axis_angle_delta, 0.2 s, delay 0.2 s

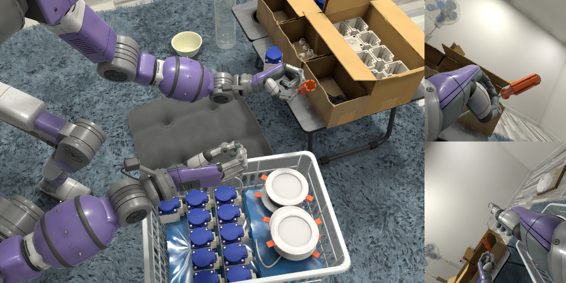R 529 197 508, -4 100 0, 100 4 0, 0, tips 65 96 79, 23 80 105, 5 84 111, -13 78 106. L 618 493 387, 98 -17 -14, -22 -84 -50, 0, tips 18 -37 107, 19 -52 108, 6 -45 63, -10 -43 56. Camera 751 -225 1166, -29 50 -82, 89 44 -4

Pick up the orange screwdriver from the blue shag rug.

right position: 0.0 0.0 0.0; thumb: -0.1 0.0 0.0; index: 0.0 0.0 0.0; middle: 0.0 0.0 0.0; ring: 0.0 0.1 0.0
left position: 0.3 0.4 -0.3; gripper: 0.0; thumb: 0.2 -1.1 -0.6; index: 0.2 1.2 -0.9; middle: 0.0 0.0 0.0; ring: 0.0 0.0 0.0
